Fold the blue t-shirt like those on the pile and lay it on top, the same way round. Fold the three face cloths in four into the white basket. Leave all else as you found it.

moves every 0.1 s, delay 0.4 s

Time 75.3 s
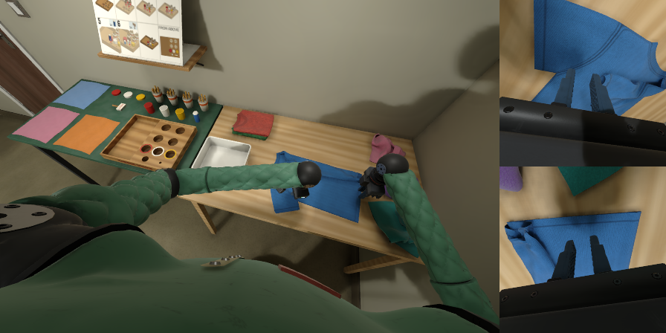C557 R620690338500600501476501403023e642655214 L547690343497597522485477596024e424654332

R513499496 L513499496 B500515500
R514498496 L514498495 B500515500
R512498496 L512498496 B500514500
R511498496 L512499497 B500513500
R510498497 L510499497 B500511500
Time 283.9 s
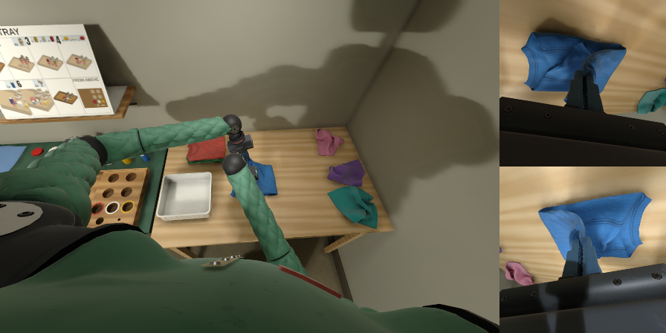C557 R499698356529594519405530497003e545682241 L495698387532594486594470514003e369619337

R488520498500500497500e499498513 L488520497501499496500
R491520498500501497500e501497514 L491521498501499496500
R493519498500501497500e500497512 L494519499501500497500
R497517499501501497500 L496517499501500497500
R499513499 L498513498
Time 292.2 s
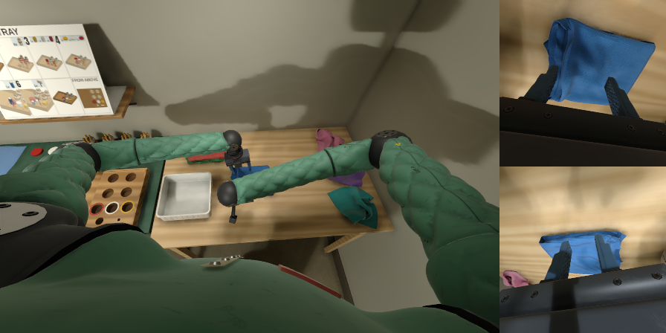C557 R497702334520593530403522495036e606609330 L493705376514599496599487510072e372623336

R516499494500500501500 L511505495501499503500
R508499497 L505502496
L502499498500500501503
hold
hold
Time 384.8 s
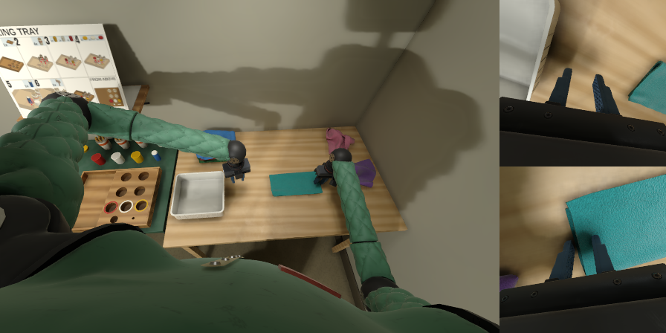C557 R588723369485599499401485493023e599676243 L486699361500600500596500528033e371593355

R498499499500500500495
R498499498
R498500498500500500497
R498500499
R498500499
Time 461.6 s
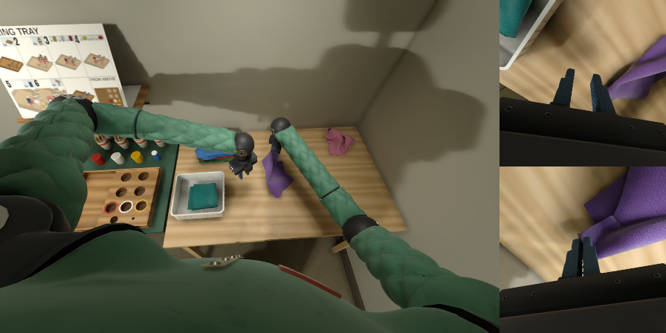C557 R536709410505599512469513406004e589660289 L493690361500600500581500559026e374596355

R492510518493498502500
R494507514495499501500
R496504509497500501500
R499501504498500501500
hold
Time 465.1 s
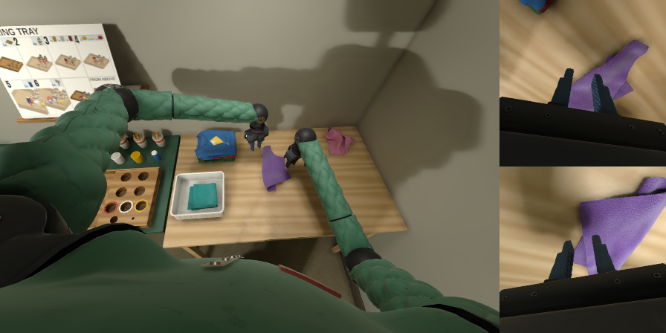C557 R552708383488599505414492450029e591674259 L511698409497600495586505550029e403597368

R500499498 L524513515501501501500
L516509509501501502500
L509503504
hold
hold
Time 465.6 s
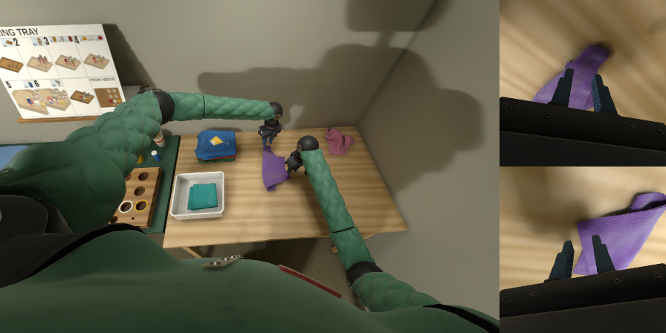C557 R553709378488599506411492455029e590676254 L526708422493600495587508548029e426602371

hold
hold
hold
hold
R500498500
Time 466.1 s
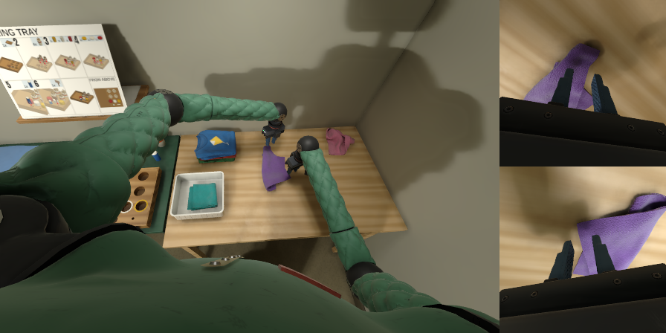C557 R553709378488599506411492454029e590676254 L528709424492600496588509548029e430603371

hold
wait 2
R498504499499501500500 L500502503500503500500
R496510499498502499503 L500507507500507500503
R496515500497503498500 L501513508500510500500
R496518500497504498500 L501517508500511500500
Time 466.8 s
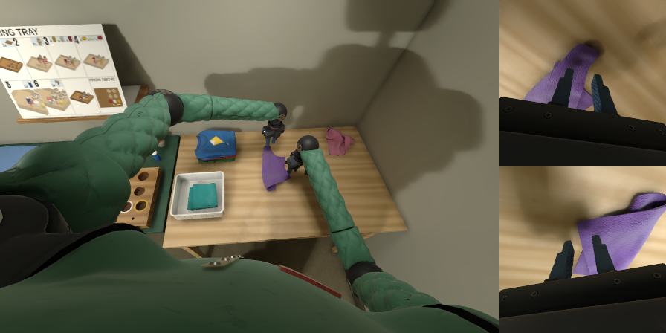C557 R553709378488599506411492454029e590676254 L528709424492600496588509548029e430603371

R497520499 L500520504501508500500
R499519499499501500500 L499521500
R501515499 L500517499
R500510499500500500495 L500511499500500500495
R499505498 L499506498e513505498
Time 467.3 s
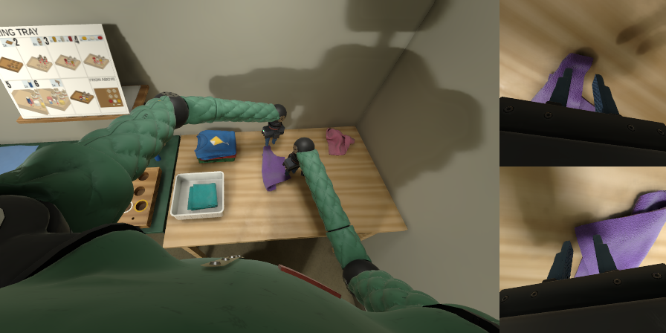C557 R551717379490600502409492459032e587676255 L529717428492600497594509534032e436607369

R498501498501500500490 L498501498500500500490
R498500498 L497500498
R498500498500500500495 L497500498500500499495
R497500498 L497501498
R497500498500500500496 L497500498500500500495
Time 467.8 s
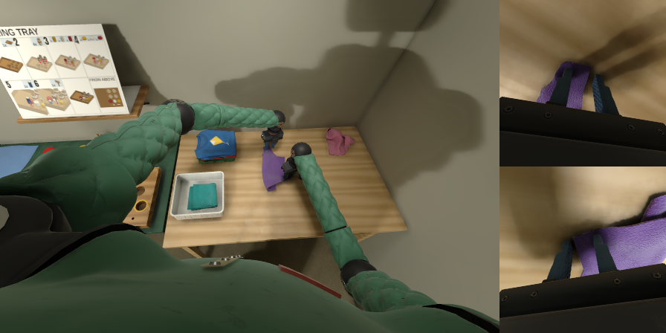C557 R550723379490600501409491460023e586676255 L528723428492600497594509533023e438609369

R497500498 L496500498
R498500498500500499496 L497501498501500500497
R497500497 L496501497
R498500498500500500497 L496501497500500500497
R497500498
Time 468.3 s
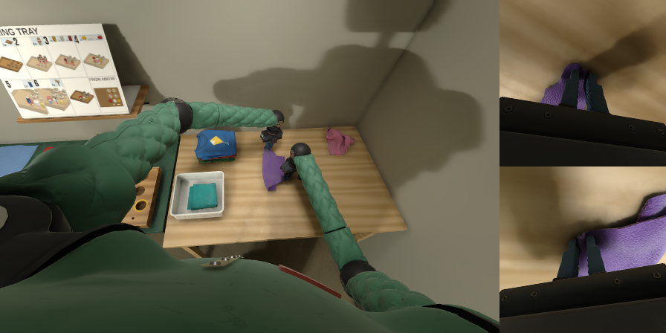C557 R549723378490599501409491460013e586677255 L527723428492600497594509532012e437609369

R497501498500500500503 L497501498500500500503
hold
hold
R499500498500499500495 L499501498500500500495
hold
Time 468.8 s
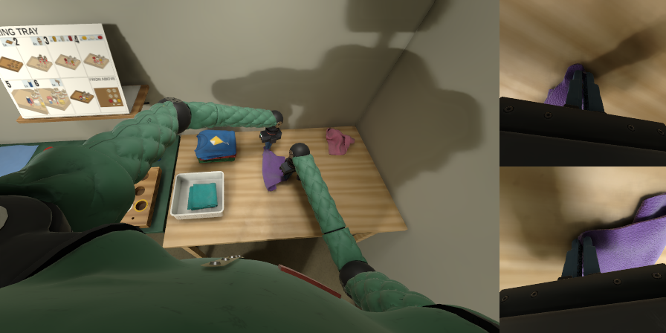C557 R548723378490600501409492460005e585677254 L526723428492600497594508532005e435609369

hold
hold
hold
hold
hold
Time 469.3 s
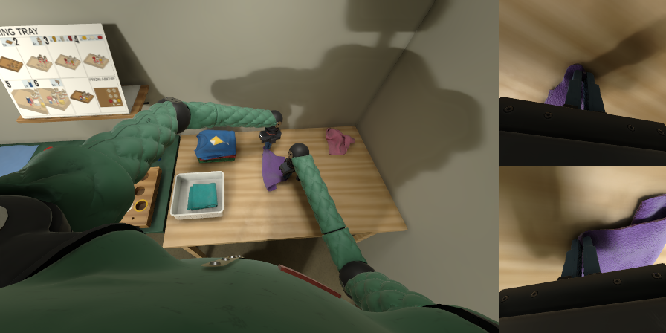C557 R548723378490599501409492459004e585677254 L526723428492600497594508532004e435609369

hold
R501494500498499497500 L498494497501494499500
R502486500496497495500 L497486497502488497500
R503477502498495494500 L495478498502489495500
R504472503502494494500 L494471497502492495500
R505468504503492494500 L492467497503492494500
R506467505504491493500e509491516 L492466497504491494500e475488501
R506468507504491493500 L491468497504490494500e476488500
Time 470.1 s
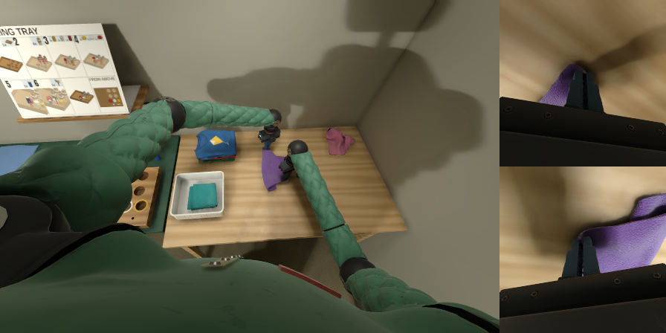C557 R548718378496600498410496456004e587675258 L524718427497600498590504544004e428607368

R507471508504490494500 L491471497504490494500
R507472510504489494500 L490473498504489494500
R507472513505488494500 L489472499504488494500
R507474515505487495500 L489473498505488494500
R507473517505486495500 L488473498506487494500
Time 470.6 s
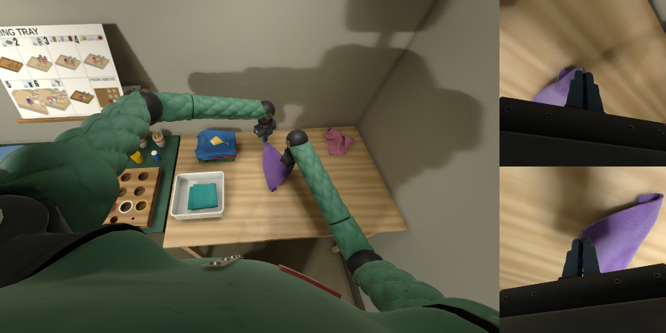C557 R552702382508600505419510442004e594672263 L520702426507600506581491558004e411600369

R505474518506485495500 L488474498506486495500
R505476519506485496500 L489475498505485496500e484494496
R505476520506486496500 L490477498505485496500
R505477520506486497500 L490478498505486496500
R504477520506485497500 L490478496506486497500
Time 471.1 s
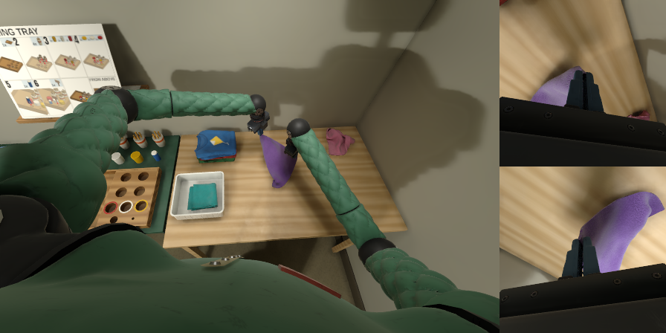C557 R555688391516597518438524425004e604665272 L513688425515597518562476574004e394596365

R503477519506485497500 L491477495506486498500
R502478519505486498500 L492478494505486498500
R502479518505486499500 L493479494505486498500
R502479519506486499500 L494479493505485498500
R501480518505486499500 L494480492505486499500
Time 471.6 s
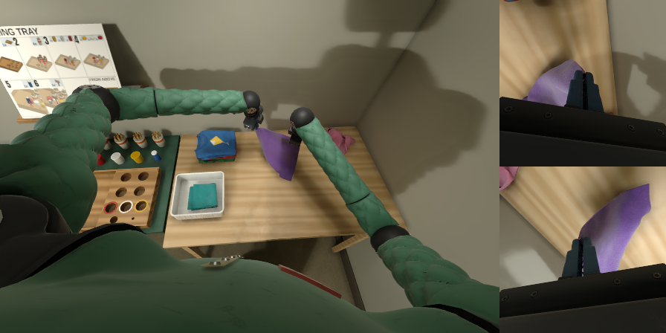C557 R557675402515593532463536414004e612657280 L507676424515593532538464585004e385593362

R500480519505486499500 L494481492505486500500e503499502
R499481519505486499500 L496482493505486500500
R499483517505486500500 L497483493504487500500
R499485515504488500500 L498485493503488500500
R498488511503491500500 L498488494503490500500
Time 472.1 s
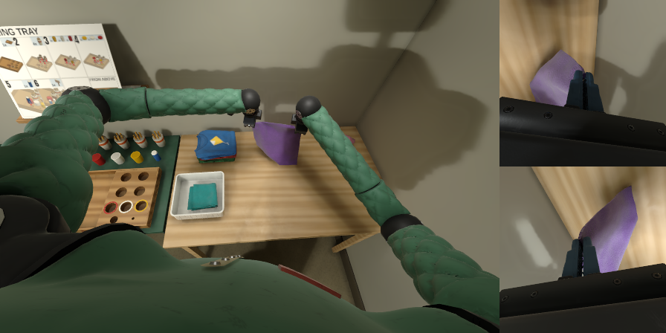C557 R557665414507590544487544411004e618650286 L503665421507590544513455589004e381592360

R498490507502493500500 L499491495502493500500
R499495503 L500495497501496500500
hold
hold
R501498498
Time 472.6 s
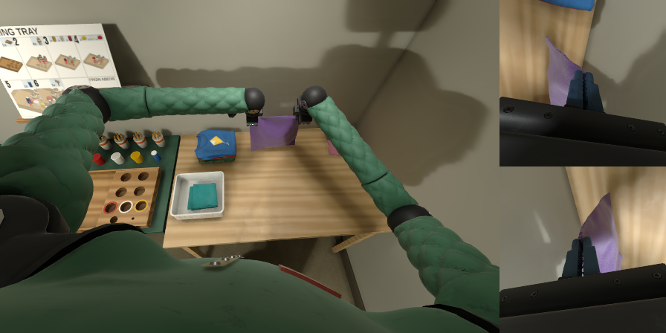C557 R556658421498587550505550413004e621645290 L502658418498587550496450587004e381592360

hold
hold
R501498498 L501498498
R502498498 L502498498
hold
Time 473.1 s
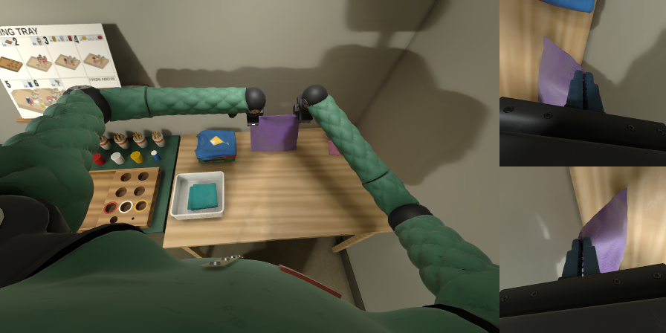C557 R556658422498587550505550413004e622645290 L502658418497587550495450587004e382592361

R501499498
hold
hold
hold
hold
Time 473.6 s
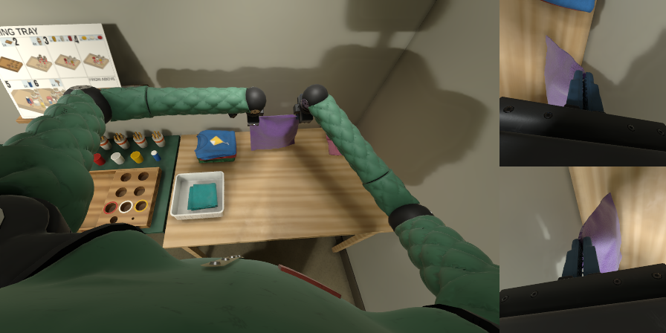C557 R556658421498587550505550413004e622645290 L502658418497587550495450587004e382593361

hold
hold
hold
hold
hold
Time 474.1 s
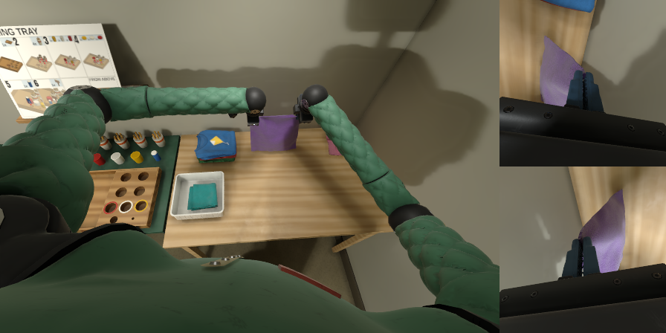C557 R556658421498587550505550413004e622645290 L502658418497587550495450587004e382593361

hold
hold
hold
hold
hold
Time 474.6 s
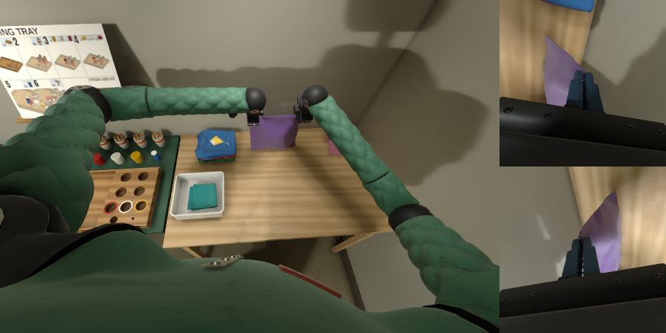C557 R556658421498587550505550413004e622645290 L502658418497587550495450587004e382593361

hold
hold
hold
hold
hold
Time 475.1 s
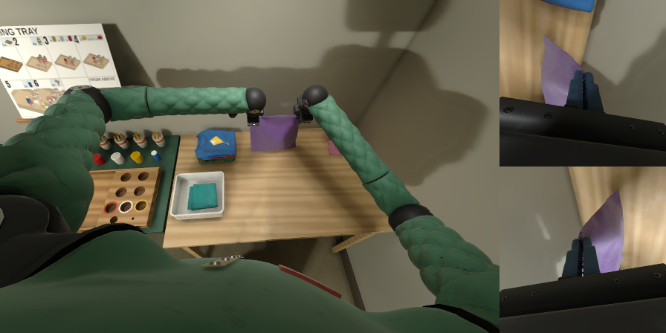C557 R556658421498587550505550413004e622645290 L502658418497587550495450587004e382593361

hold
hold
hold
hold
hold
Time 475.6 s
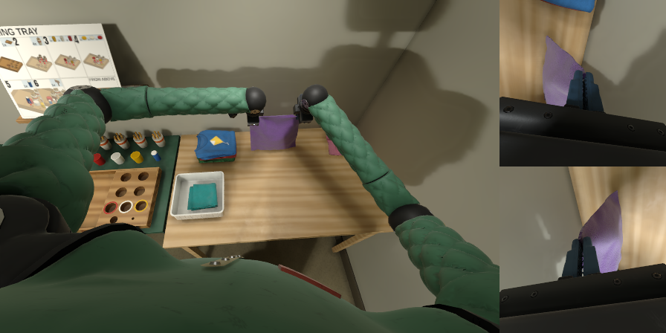C557 R556658421498587550505550413004e622645290 L502658418497587550495450587004e382593361

hold
hold
hold
hold
hold
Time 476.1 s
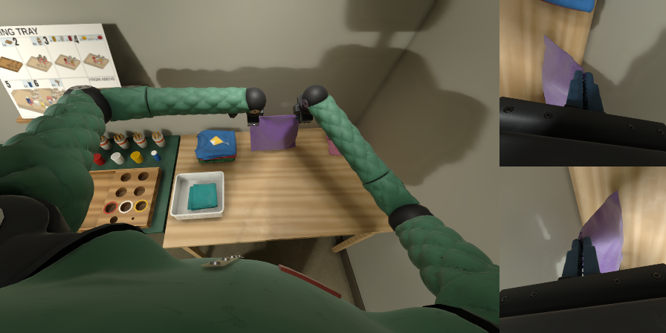C557 R556658421498587550505550413004e622645290 L502658418497587550495450587004e382593361

hold
hold
hold
hold
R502502494500499500500 L501502494
